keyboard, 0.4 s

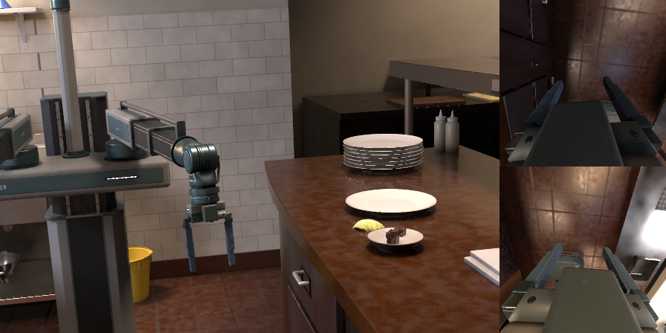R -643 530 1369, 0 100 0, -99 0 -15, 80. L -112 526 1465, 6 98 -17, -94 0 -34, 80. Camera 1521, -1 21 98, 100 5 0

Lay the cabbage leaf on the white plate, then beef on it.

L> d88 r5 w42 k5 q6 l2
